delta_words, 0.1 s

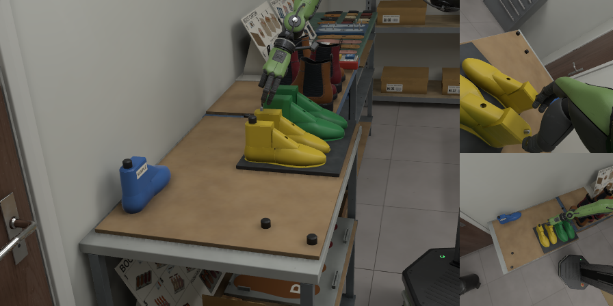R 82 557 1648, -34 93 10, -29 0 -96, 54, tips 15 12 125, 23 81 126, 7 81 126, -10 41 66. Base. Camera 746, -3 41 91, 100 7 0

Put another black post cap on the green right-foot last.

R right 0 close 1t500499500i500500500m500501500r500500500 B500500505
